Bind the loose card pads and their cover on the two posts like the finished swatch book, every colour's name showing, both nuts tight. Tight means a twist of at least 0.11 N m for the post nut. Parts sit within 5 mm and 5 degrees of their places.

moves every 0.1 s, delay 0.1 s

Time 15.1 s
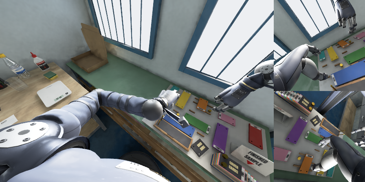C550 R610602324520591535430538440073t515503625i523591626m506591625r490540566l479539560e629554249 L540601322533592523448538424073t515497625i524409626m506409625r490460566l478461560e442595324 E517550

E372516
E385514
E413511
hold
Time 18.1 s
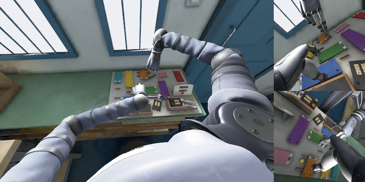C555 R527609378493591540484538409073t515503625i523591626m506591625r490540566l479539560e589555331 L506629339506598520507520402073t515497625i524409626m506409625r490460566l478461560e428599281 E477555

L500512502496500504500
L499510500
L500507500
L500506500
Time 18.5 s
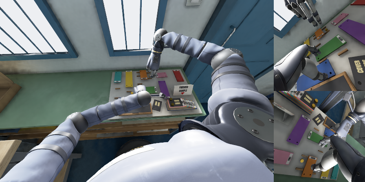C555 R527609378493591540484538409073t515503625i523591626m506591625r490540566l479539560e589555331 L507635340499599513506513401073t515497625i524409626m506409625r490460566l478461560e432598283 E477555

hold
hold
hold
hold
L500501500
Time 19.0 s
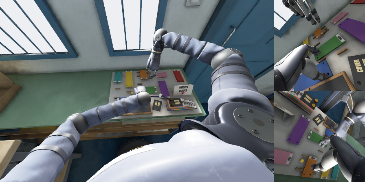C555 R527609378493591540484538409073t515503625i523591626m506591625r490540566l479539560e589555331 L507637340499599513506513401073t515497625i524409626m506409625r490460566l478461560e432599282 E477555

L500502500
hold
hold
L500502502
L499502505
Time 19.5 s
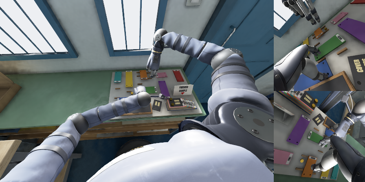C555 R527609378493591540484538409073t515503625i523591626m506591625r490540566l479539560e589555332 L507637341499599513506513401073t515497625i524409626m506409625r490460566l478461560e432599282 E477555

L498502506500500500500
L498502507t500497500
L498502508t500496500
L498502508t500495500
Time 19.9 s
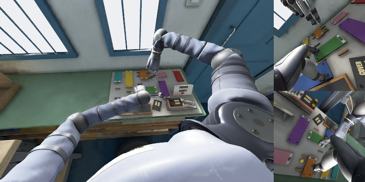C555 R527609378493591540484538409073t515503625i523591626m506591625r490540566l479539560e589555332 L506637343499599512506512401077t515501624i524409626m506409625r490460566l478461560e432599283 E477555

L499501507t500494500
L499501507
Lt500495500
hold
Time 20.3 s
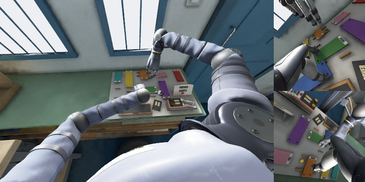C555 R527609378493591540484538409073t515503625i523591626m506591625r490540566l479539560e589555332 L506637346499599512506512401074t515498624i524409626m506409625r490460566l478461560e433598283 E477555

Lt500496501
hold
R499501499 L499501500
R495508494498497498500 L497498500t500498500
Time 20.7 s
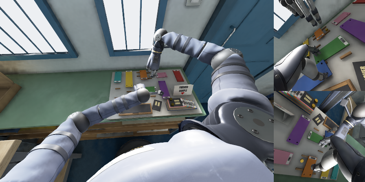C555 R527609378493591540484538409073t515503625i523591626m506591625r490540566l479539560e589555332 L506637346499599512506512401072t515496624i524409626m506409625r490460566l478461560e433598283 E477555

R490516489496494497500 L494494500
R485522485495492496500 L487494498t500501500
R484524482494492495500 L480496496t500503500e479498497
R483525481494492495500 L470498494e470498494
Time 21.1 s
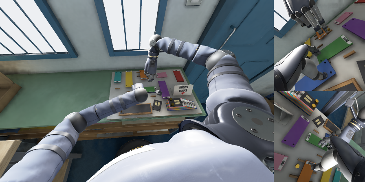C555 R522617372494594534494533406073t515503625i523591626m506591625r490540566l479539560e585558333 L502635345499599513506513401071t515495625i524409626m506409625r490460566l478461560e430598283 E477555

R484524483493492496500 L464498493501500500500e465499489
R487523485492494497500 L461499493e464500486
R490521488492496497500 L463500493e466499486
R493520490491498498500 L471500494500501500500e473498488
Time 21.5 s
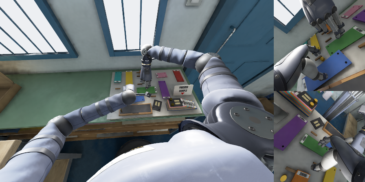C555 R516627365497597523505523403073t515503625i523591626m506591625r490540566l479539560e577563336 L487635343499599514507514401073t515497625i524409626m506409625r490460566l478461560e417597279 E477555

R495517493491499498500 L481500496e482498491
R497513495493500499500 L489501498500500500500
R498509497 L493502499
R499506499499500500500 L496503499
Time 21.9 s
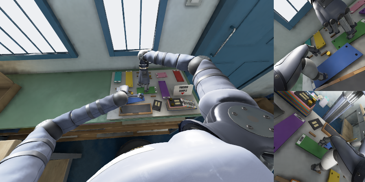C555 R514634362499599511507512401073t515503625i523591626m506591625r490540566l479539560e571567337 L479635341499599514506514401073t515497625i524409626m506409625r490460566l478461560e408597275 E477555

R500505500 L497504499
R500506500 L498505499
R500506500 L499505500
L500503500
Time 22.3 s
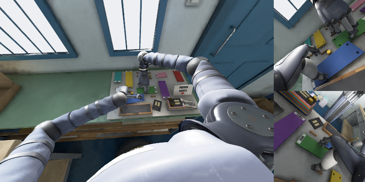C555 R514637362499599511507511401073t515503625i523591626m506591625r490540566l479539560e570569337 L478637341500599514506514401073t515497624i524409626m506409625r490460566l478461560e407597274 E477555

R500502500
hold
Rm500501501
R500502501500501499500i501500500
R501502503500504499500 L500503500t500501500
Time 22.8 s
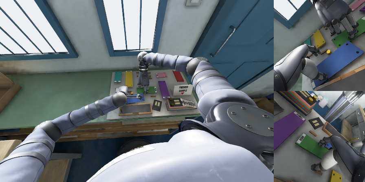C555 R514637362499599511507511401073t515503625i523591626m506590625r490540566l479539560e570569337 L478637341500599514506514401073t515497624i524409626m506409625r490460566l478461560e407597274 E477555

R502503506501507500500m500502501
R503503509501509500500
R503503510501511500500
R503503511501512500500m500495501 L499503503
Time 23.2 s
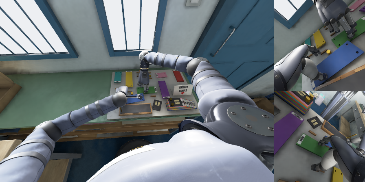C555 R514637364500600510497510401076t515502625i524591626m507596625r490540566l479539560e570569338 L478637341500599514506514401073t514497624i524409626m506409625r490460566l478461560e407597274 E477555

R504503511501512500500e504497500 L499503506t501501500
R505503511502512499500m500493501 L499503507
R506502511502512499500m499492501 L499503508
R506503511501512500500m499491501 L499503508
